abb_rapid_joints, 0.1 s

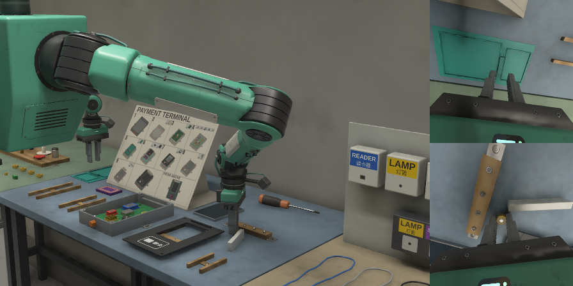R joints 68 54 -104 104 -113 62 -63, 497 -300 20, 1 0 -100, -87 -50 -1, 18. L joints 63 63 -87 90 77 -69 -62, 561 456 68, 0 1 -100, -100 0 0, 23. Torso joints 784. Base. Camera -654 -1344 638, 70 68 -23, 70 -72 0
T_ROB_R: MoveAbsJ [67.9,54.4,-104.4,104.2,-113.2,62.4,-62.6], vmax, fine, tool0;
T_ROB_R: g_MoveTo 18.1;
T_ROB_L: MoveAbsJ [63.1,63.4,-87.1,89.7,77.0,-69.3,-61.7], vmax, fine, tool0;
T_ROB_L: g_MoveTo 23.1;
Set_torso [783.7];
Set_base [0.0,0.0,0.0];

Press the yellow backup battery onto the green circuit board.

T_ROB_R: MoveAbsJ [70.1,55.5,-103.3,107.8,-112.0,65.5,-61.5], vmax, fine, tool0;
T_ROB_R: g_MoveTo 0.3;
